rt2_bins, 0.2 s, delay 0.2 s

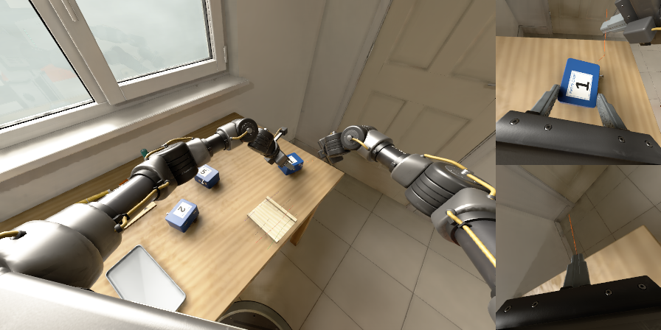R 793 -221 49, 64 -11 -76, -68 -54 -50, 0. L 705 -43 56, 40 -51 -76, -78 -63 0, 69. Base. Camera 130 15 604, 69 13 -72, 18 -98 0

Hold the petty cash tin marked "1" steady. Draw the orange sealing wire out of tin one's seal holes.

0 128 128 128 128 128 128 255 128 128 128 128 128 128 67 128 128 128
